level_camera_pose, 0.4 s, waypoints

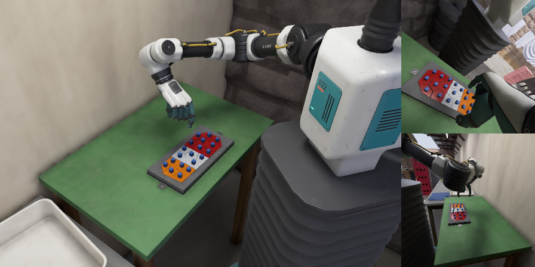R -44 713 927, -3 100 -4, 79 0 -62, 47, tips 15 4 124, 15 89 125, 6 43 74, -10 40 66, -21 39 59. Base. Camera 1726, 2 64 77, 100 -3 0
R489678482497600496579500438047t500500500i500500500m500500500r500500500l500500500 B500500500

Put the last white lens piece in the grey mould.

done
